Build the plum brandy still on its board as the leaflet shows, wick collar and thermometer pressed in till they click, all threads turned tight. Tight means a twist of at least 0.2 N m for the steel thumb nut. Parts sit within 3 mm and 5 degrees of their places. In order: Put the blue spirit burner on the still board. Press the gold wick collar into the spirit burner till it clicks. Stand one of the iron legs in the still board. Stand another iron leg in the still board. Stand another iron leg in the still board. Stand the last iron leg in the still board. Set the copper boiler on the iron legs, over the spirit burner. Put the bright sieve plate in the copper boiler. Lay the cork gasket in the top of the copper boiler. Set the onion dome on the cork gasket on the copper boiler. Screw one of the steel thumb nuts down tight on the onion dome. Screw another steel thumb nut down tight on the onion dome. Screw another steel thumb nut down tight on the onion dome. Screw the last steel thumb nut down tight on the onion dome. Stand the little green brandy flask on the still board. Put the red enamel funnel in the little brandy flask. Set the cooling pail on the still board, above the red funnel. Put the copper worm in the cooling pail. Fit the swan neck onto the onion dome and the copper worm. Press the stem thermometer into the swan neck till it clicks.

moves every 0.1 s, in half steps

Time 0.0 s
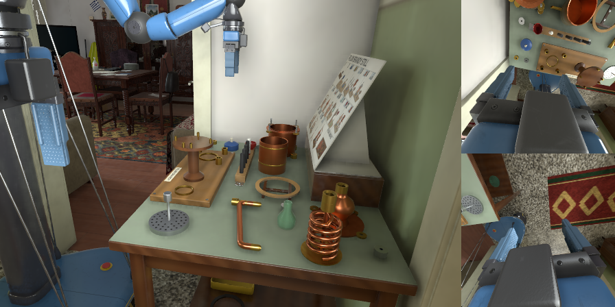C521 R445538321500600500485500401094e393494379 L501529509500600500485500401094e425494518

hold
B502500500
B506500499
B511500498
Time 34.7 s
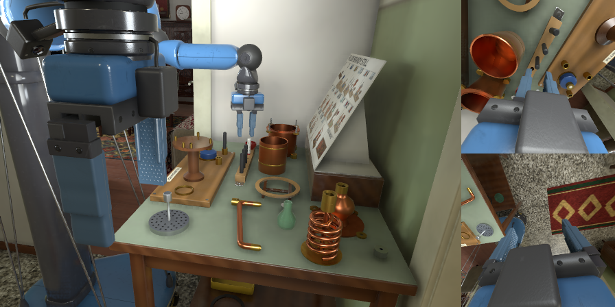C521 R476538311500600500481500402094e426494371 L513573477499600500400499492027e438506506

L502502498
hold
hold
L500518500
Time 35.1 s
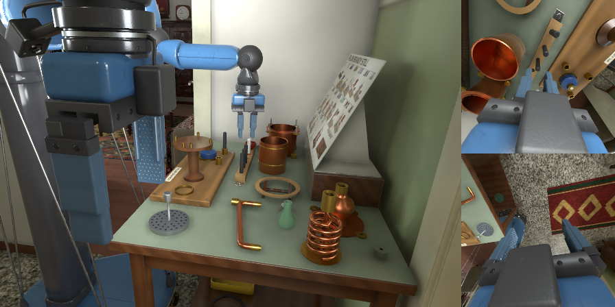C521 R476538311500600500481500402094e426494371 L513573477500600500400500493027e439505506

L500536500
L500542502500502498500
L500542502
L498538500500500500500
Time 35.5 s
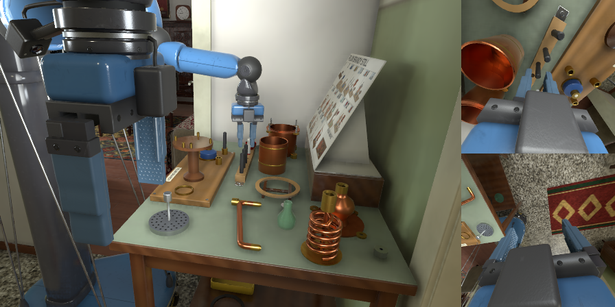C521 R476538311500600500481500402094e426494371 L513582477500600500400500494027e440505505

L500528500
L500514500
hold
hold
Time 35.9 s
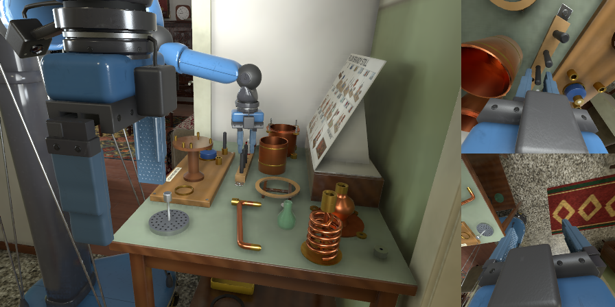C521 R476538311500600500481500402094e426494371 L513586477500600500400500493027e441505505

L498500500500500500494
hold
hold
hold
L500500500500500500494
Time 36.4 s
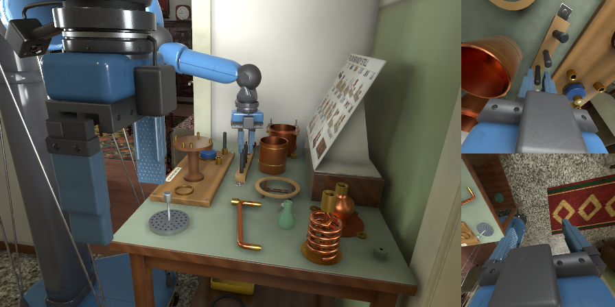C521 R476538311500600500481500402094e426494371 L513586477500600500400500493021e441505505

hold
L500498500500500500495
hold
L500498500500500500496
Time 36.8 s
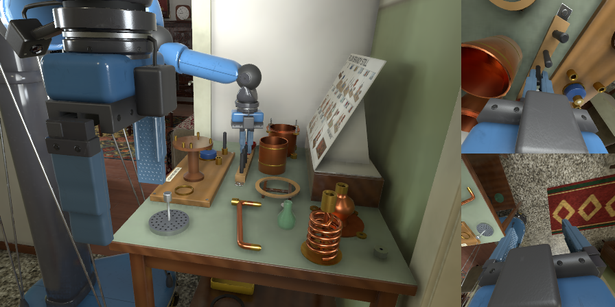C521 R476538311500600500481500402094e426494371 L513586477500600500400500493011e441505505

hold
hold
hold
L500480500
L498456502
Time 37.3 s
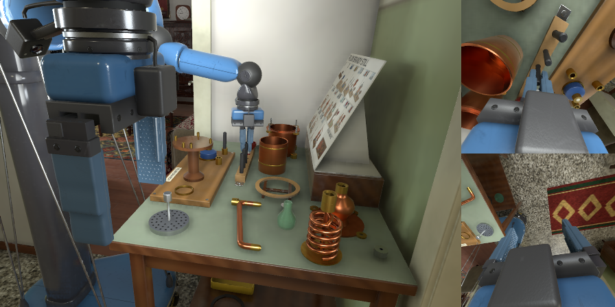C521 R476538311500600500481500402094e426494371 L513583477500600500400500493011e441505505

L487432507
L473418517
L449428533
L428450547
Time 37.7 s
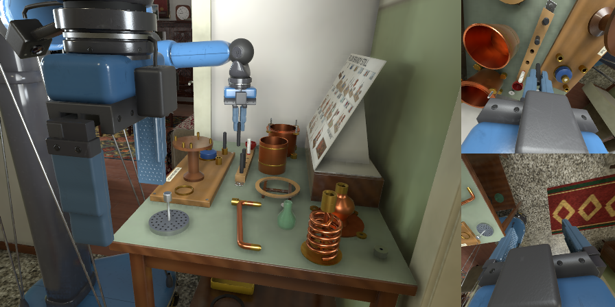C521 R476538311500600500481500402094e426494371 L505567482500600499400500493011e432507509

L415472554
L409488559
L409500559
L411510557
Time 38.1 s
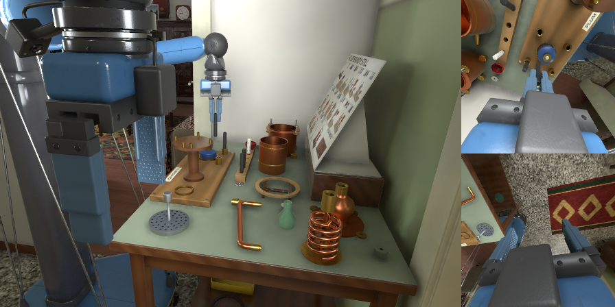C521 R476538311500600500481500402094e426494371 L486565495500600499400500493011e411509516

L421522552
L434530543
L458534526
L479532512
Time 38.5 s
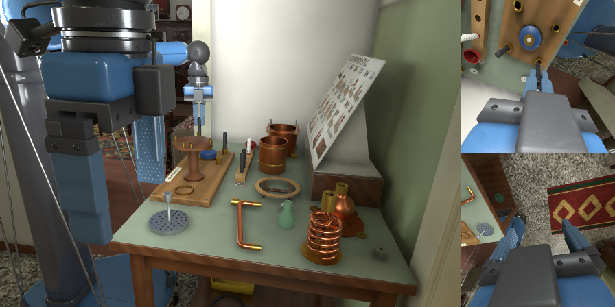C521 R476538311500600500481500402094e426494371 L473572503500600499400500493011e396508519

L492520505
L498506502500498500500
L500500500
hold
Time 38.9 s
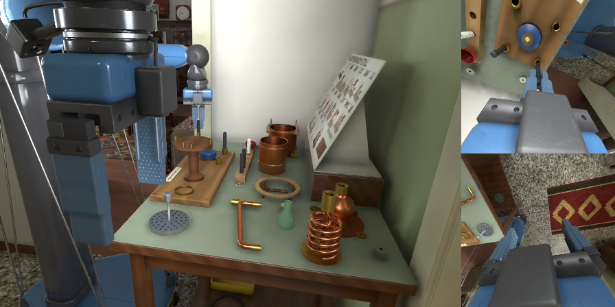C521 R476538311500600500481500402094e426494371 L473574503500600500400500492011e395507519

L500502500
L500512500
L500524500
L502526500
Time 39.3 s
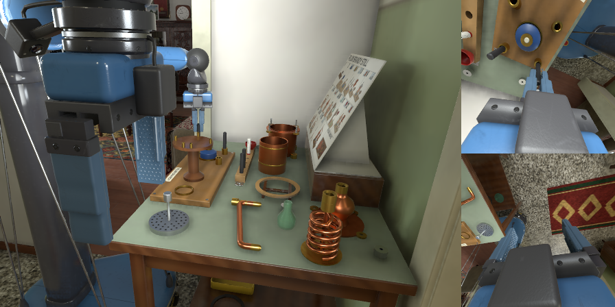C521 R476538311500600500481500402094e426494371 L473577503500600500400500492011e395507519

L500526500
L500524500
L500522500
L500514500
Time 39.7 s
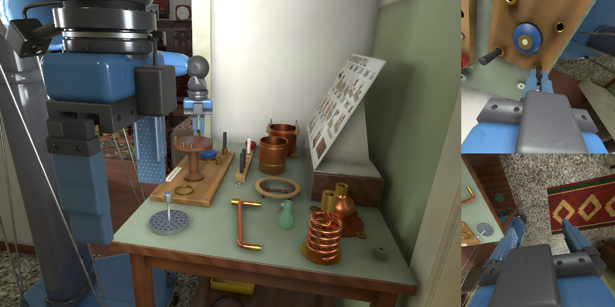C521 R476538311500600500481500402094e426494371 L473583503500600500400500492011e396508519

hold
hold
L500500500502500500511
hold
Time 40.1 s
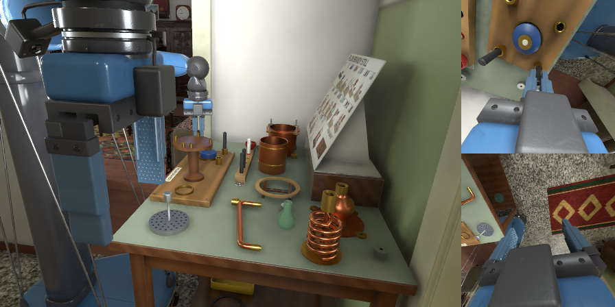C521 R476538311500600500481500402094e426494371 L473583503500600500400500492011e396508519

hold
hold
hold
hold
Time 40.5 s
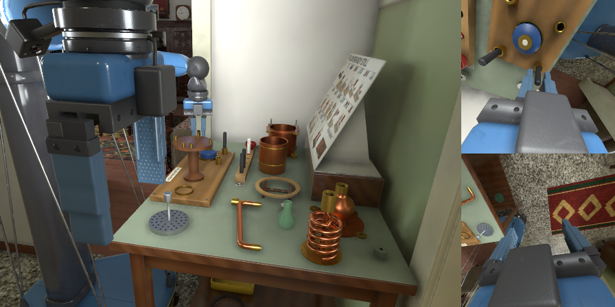C521 R476538311500600500481500402094e426494371 L473583503500600501400500492022e396508519

L500490500
L500470500
L507454493
L522446480
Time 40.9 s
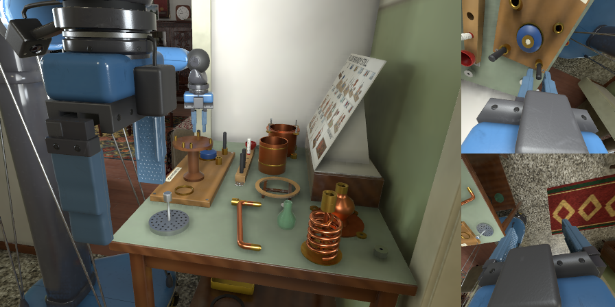C521 R476538311500600500481500402094e426494371 L474575502500600501400500492022e396508519

L541452462498500500505
L561470444
L574488431
L577496426
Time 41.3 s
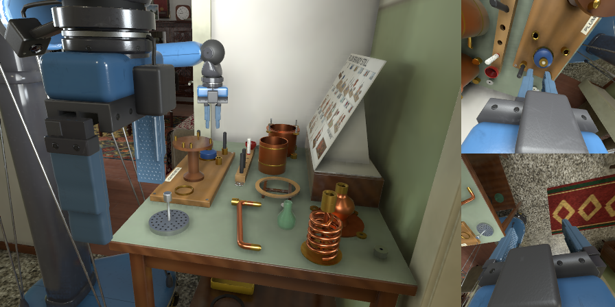C521 R476538311500600500481500402094e426494371 L488570489500600500400500492022e410509516

L579498428
L577500428
L572502433
L564506438
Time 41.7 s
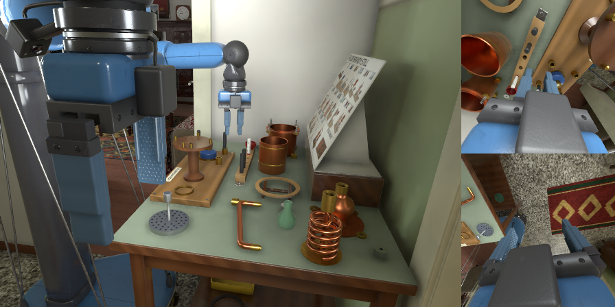C521 R476538311500600500481500402094e426494371 L504570474500600500400500492027e430508508

L552510451
L535514468
L519514484
hold
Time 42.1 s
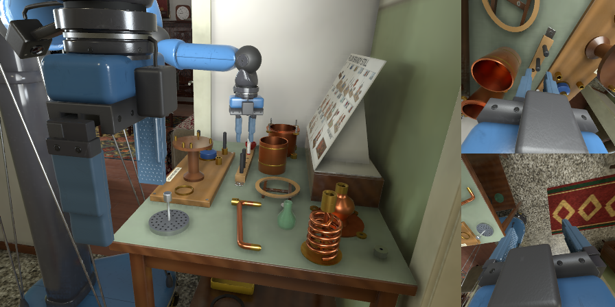C521 R476538311500600500481500402094e426494371 L511573467500600500400500492027e440505502

L500500500
hold
L500500500500502500500
L500500500
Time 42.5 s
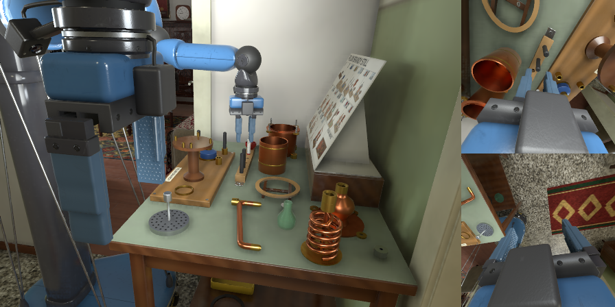C521 R476538311500600500481500402094e426494371 L511573467500600500400500493027e440505502

hold
L498508500
L498526500
L498538500
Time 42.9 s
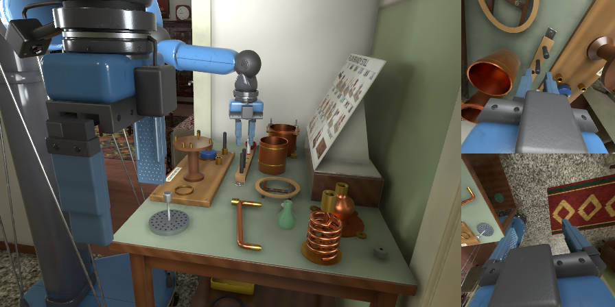C521 R476538311500600500481500402094e426494371 L511577467500600500400500493027e440505502

L500542500
L500540500
L502532500
L500520500
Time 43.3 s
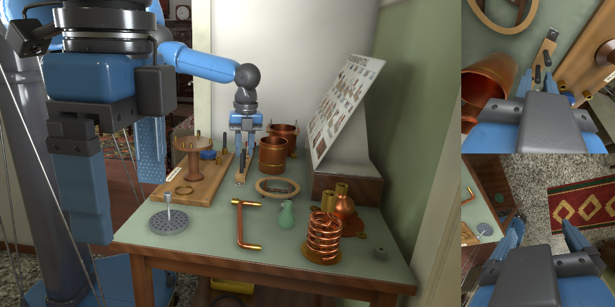C521 R476538311500600500481500402094e426494371 L511585467500600500400500493027e442504501

L500508500
hold
hold
L498500502500500500494
hold
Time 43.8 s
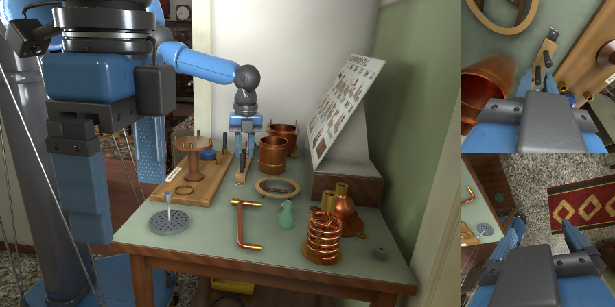C521 R476538311500600500481500402094e426494371 L511586467500600500400500493027e442504501

L500500500
hold
L500500500500500500494
L500500500500500500494
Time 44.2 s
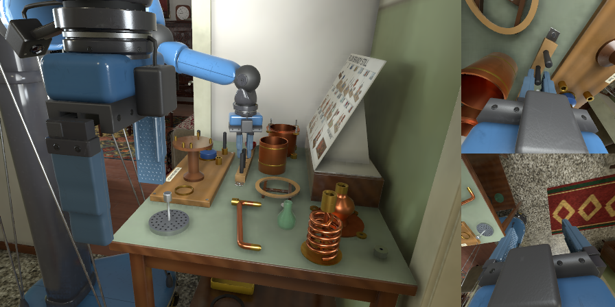C521 R476538311500600500481500402094e426494371 L511586467500600500400500493018e443504501

L500498500500500500494
L500498500500500500495
L498500500500500500496
hold
L500500500500500500496
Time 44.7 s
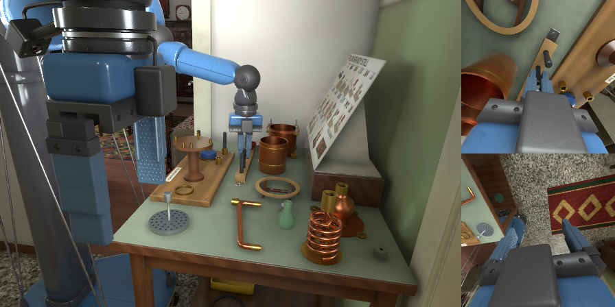C521 R476538311500600500481500402094e426494371 L511586467500600500400500493011e442504501

hold
hold
L500482500
L498462502
L490442505
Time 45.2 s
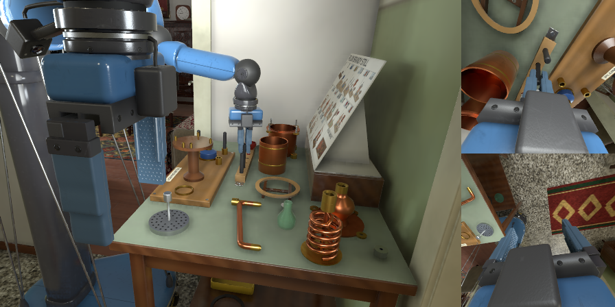C521 R476538311500600500481500402094e426494371 L511580468500600500400500493011e441504502

L479430508
L454442519
L430466529
L427490531
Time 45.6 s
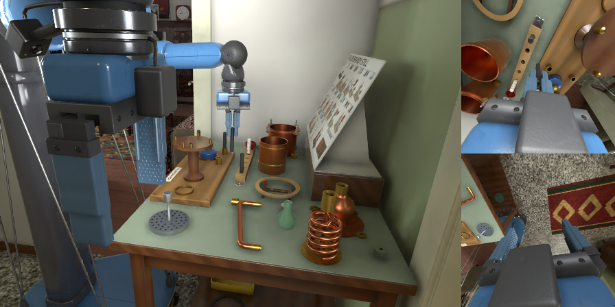C521 R476538311500600500481500402094e426494371 L500570472500600500400500493011e430508507

L436506526
L456516518
L477520510500498500500
L492514505
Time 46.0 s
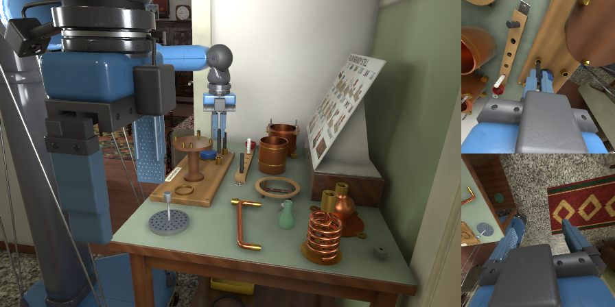C521 R476538311500600500481500402094e426494371 L491573476500600500400500492011e420509512

hold
hold
hold
L498512500502500500500
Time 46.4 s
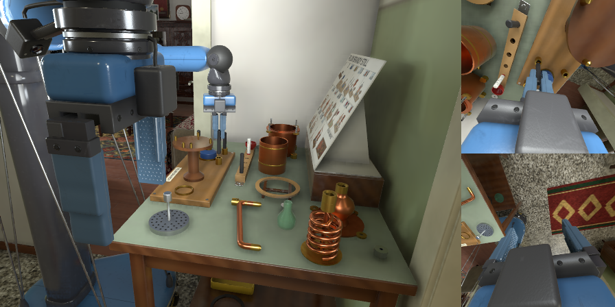C521 R476538311500600500481500402094e426494371 L492574476500600500400500492011e420509512

L498524500
L500528500
L500526500
L498524500
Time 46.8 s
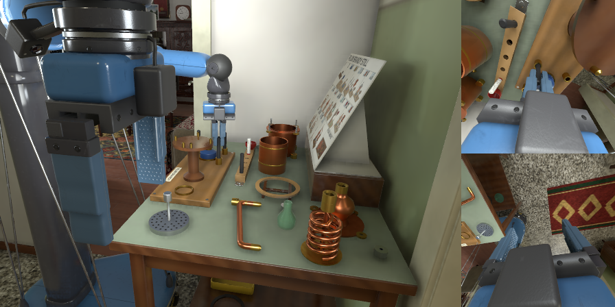C521 R476538311500600500481500402094e426494371 L491580476500600501400500492011e421509512

L498522500
L498512500
hold
L500500500
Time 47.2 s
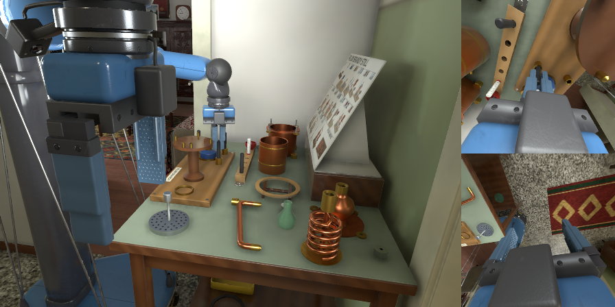C521 R476538311500600500481500402094e426494371 L491582476501600501400501492011e421509511

hold
L498500500500500500511
hold
hold
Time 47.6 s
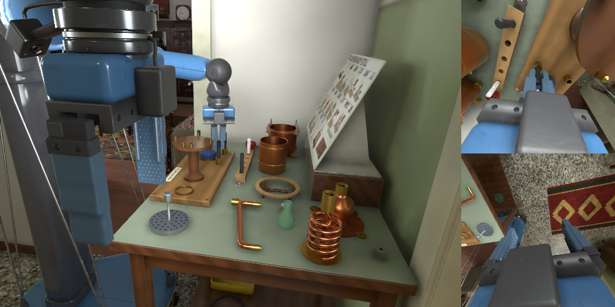C521 R476538311500600500481500402094e426494371 L491582476501600501400501492020e421509511

L500500500
L500496500
L500480500
L502462498
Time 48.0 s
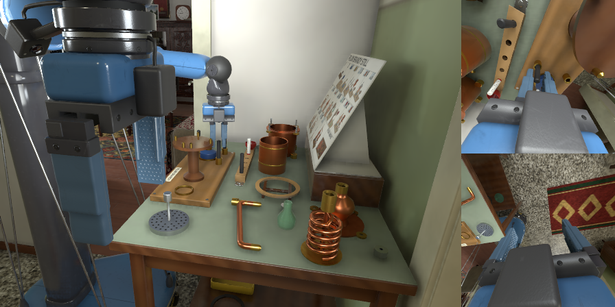C521 R476538311500600500481500402094e426494371 L491580476501600501400501492022e421509512

L511448491500496502500
L522444478500488502505
L544460456500482500500
L560482438500478500500
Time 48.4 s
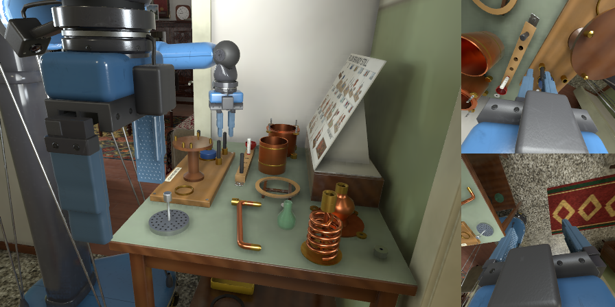C521 R476538311500600500481500402094e426494371 L498570468500600501402500482022e426508508

L562498436500478500500
L553508445498480500500
L537516462498484500500
L518518480500490500500
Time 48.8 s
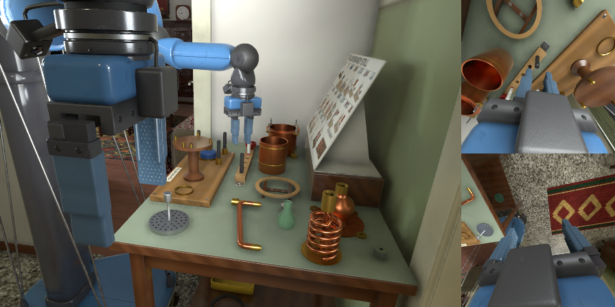C521 R476538311500600500481500402094e426494371 L509573458499600500405499469027e440504499

L505510493
hold
L500500500
L500500500
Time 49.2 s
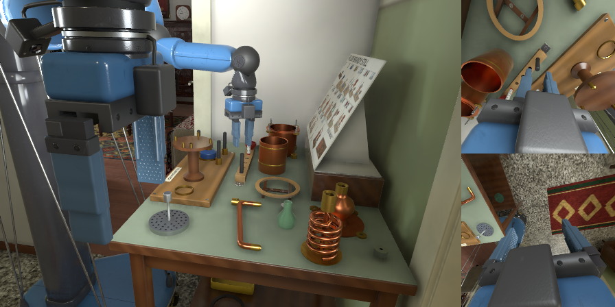C521 R476538311500600500481500402094e426494371 L509573457500600500405500468027e441503498

hold
L500500500500498500500
hold
hold
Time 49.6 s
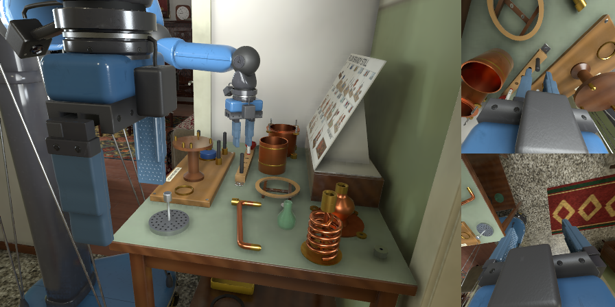C521 R476538311500600500481500402094e426494371 L509573457500600500405500467027e441503498

L500516502
L500534502498502498500
L502542500
L500542500
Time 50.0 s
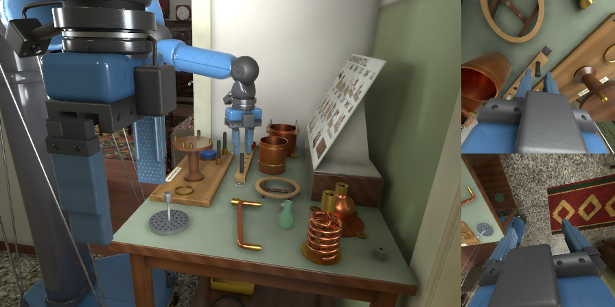C521 R476538311500600500481500402094e426494371 L509581458500600500405500468027e442503498

L500536500
L500528500
L500514500
L500504500
